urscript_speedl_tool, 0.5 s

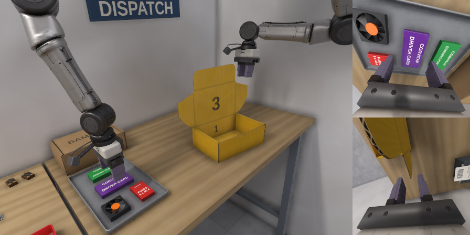R 285 220 953, -9 99 -12, -51 6 86, 30. L -224 401 564, 4 100 3, -65 0 76, 76. Base. Camera 1321, -3 39 92, 100 6 0

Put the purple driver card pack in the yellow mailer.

speedl(in_tool([0.000, 0.000, 0.000, 0.00, 0.00, 0.00]), a=5) # right
rq_move(173) # right
speedl(in_tool([0.009, 0.005, 0.074, 0.00, 0.00, -0.05]), a=5) # left
rq_move(73) # left
set_base([0.000, 0.000, 0.000])
